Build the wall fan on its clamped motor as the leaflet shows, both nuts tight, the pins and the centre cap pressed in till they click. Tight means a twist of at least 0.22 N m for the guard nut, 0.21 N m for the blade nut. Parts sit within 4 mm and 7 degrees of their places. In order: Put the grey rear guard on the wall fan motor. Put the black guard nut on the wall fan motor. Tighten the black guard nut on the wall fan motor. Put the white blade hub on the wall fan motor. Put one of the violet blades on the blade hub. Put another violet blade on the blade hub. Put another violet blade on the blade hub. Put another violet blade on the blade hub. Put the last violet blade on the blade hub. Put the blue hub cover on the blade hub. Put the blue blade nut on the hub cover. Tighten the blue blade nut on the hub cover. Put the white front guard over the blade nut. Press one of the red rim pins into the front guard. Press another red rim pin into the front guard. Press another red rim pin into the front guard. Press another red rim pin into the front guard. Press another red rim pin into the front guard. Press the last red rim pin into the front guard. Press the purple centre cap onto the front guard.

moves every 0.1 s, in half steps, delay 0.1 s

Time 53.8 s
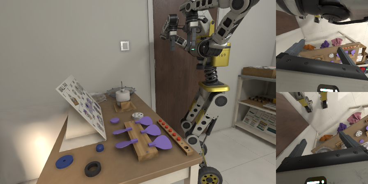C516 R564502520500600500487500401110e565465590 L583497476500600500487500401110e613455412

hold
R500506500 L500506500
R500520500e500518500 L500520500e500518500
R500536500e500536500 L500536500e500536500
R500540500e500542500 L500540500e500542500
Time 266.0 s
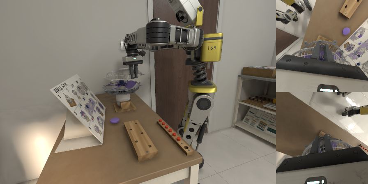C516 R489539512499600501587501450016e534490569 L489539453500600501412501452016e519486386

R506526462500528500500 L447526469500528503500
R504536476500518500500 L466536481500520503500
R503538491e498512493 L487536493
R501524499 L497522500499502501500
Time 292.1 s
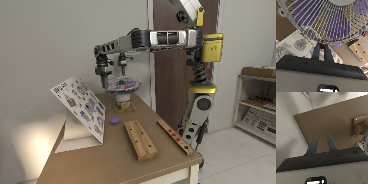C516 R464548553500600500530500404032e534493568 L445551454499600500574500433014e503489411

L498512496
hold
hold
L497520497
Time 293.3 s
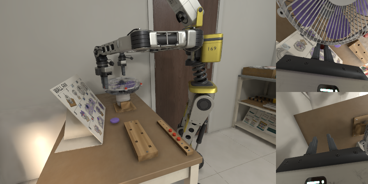C516 R464548553500600500529500404032e534493568 L446551454500600500574500432013e503489411

L497502497
L498496496
L498484496
L498474496
L497472497
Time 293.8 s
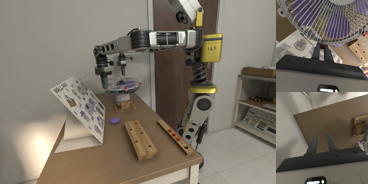C516 R463548553501600500530500404032e534493568 L445549454500600500574500432013e503488411

L497476500
L499486501
L500496500
hold
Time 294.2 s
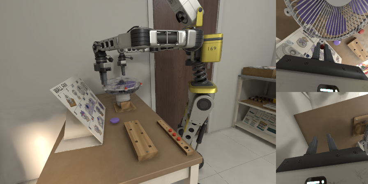C516 R463548553501600500530500404032e534493568 L445545454500600500574500432013e503487411

hold
L500504500508500494500
L501508501517500485500
L501510501519500483500
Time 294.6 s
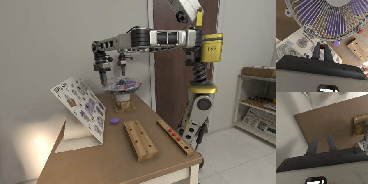C516 R463548553500600500530500404032e534493568 L445546454503600504574500432013e503487411

L500508503519500483500
L501508501518500484500
L501506501515500487500
hold
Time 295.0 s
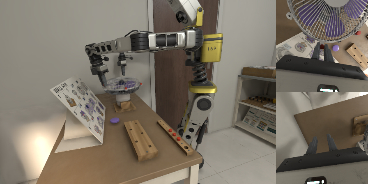C516 R463548553501600500530500404032e534493568 L445547454517597519574500432013e502491414

hold
L500500500500500500500
hold
L500502500
L501508501499500499500
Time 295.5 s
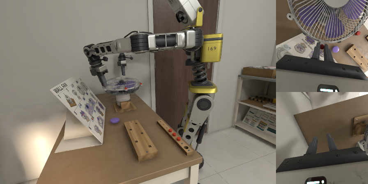C516 R463548553501600500530500404032e534493568 L445548454518596520574500432013e501492414

L503516500
L501516499
L500514500
hold
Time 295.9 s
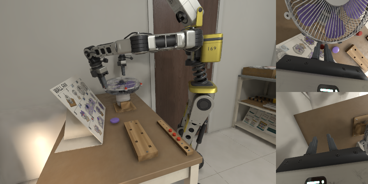C516 R463548553501600500530500404032e534493568 L445550454518596519574500432013e501493414

hold
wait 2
L501502501
L501504501
L501506501
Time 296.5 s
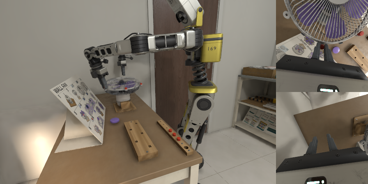C516 R463548553501600500530500404032e534493568 L445551454518596519574500432013e501493415

L501506501501500499500
hold
R500500500
hold
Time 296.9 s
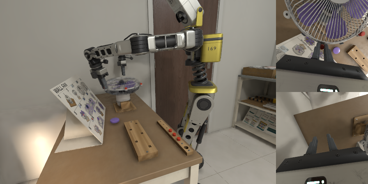C516 R463548553501600500530500404032e534493568 L445552455518596520574500433013e501494415

hold
hold
L503502500
hold
L501500499
L501504499
L501508499
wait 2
L501504499
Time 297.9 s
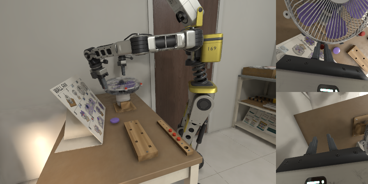C516 R463548553500600500530500404032e534493568 L445552455518596520574500433013e501494415

L501502499499500499511
hold
L500500500
hold
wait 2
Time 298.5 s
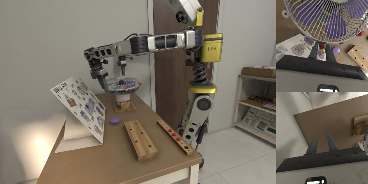C516 R463548553501600500530500404032e534493568 L445552454519596520574499433024e501494415

L500498500493500507500
L500496500486500514500e505482483
L499494499481500517500
L499494499481500517500
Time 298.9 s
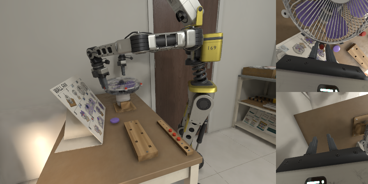C516 R463548553500600500529500404032e534492568 L445551454512598513574500433024e502492413

L499498499482500516500
L496496499486500514500
L499498499492500509500
hold
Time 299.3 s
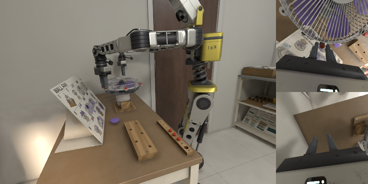C516 R463548553501600500530500404032e534492568 L445550454500600501574500432024e503489411

hold
hold
L501500501500502500500
L501500501500502500475
hold
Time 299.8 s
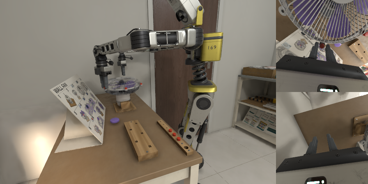C516 R463548553501600500530500404032e534492568 L445551454500600500573500432024e503489411

hold
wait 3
L500506500
L500512500
L500518500
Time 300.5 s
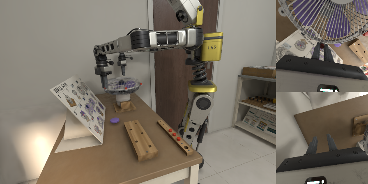C516 R463548553500600500530500404032e534492568 L445551454500600500573500432013e503489411

L500522500
hold
hold
L500506500
